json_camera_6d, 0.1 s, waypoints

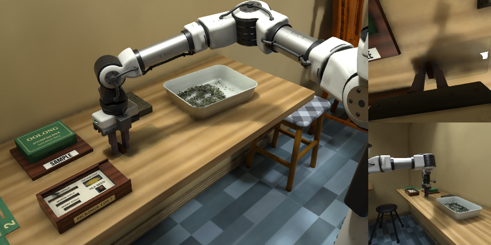R -174 65 929, 1 82 57, 73 -40 56, 24. Base. Camera 1375, -1 -82 -57
{"arm": {"position": [-0.174, 0.065, 0.929], "rotation": [-0.688, -0.409, 0.599, 0.725, -0.396, 0.563], "gripper": 0.024}, "base": [0.000, 0.000, 0.000]}

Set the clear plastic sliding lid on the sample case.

{"arm": {"position": [-0.174, 0.065, 0.929], "rotation": [-0.680, -0.409, 0.608, 0.733, -0.386, 0.560], "gripper": 0.000}, "base": [0.000, 0.000, 0.000]}
